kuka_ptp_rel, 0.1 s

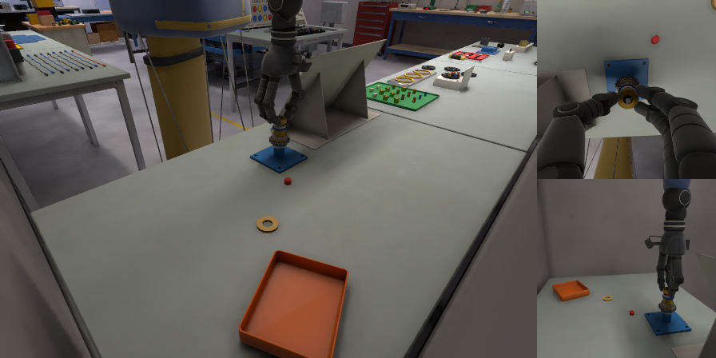R joints 103 -20 122 129 60 -7 -73, 521 -435 132, 0 0 -100, -50 -87 1, 25, tips 0 -24 176, 15 23 178, -15 24 178. Torso joints 846. Base. Camera 772 -1141 425, -31 77 -55, 93 38 0

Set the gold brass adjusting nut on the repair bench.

PTP_REL {A1 -0.42, A2 -0.08, A3 -0.61, A4 -0.17, A5 0.88, A6 0.34, A7 -10.51}
GRIP(10.6)
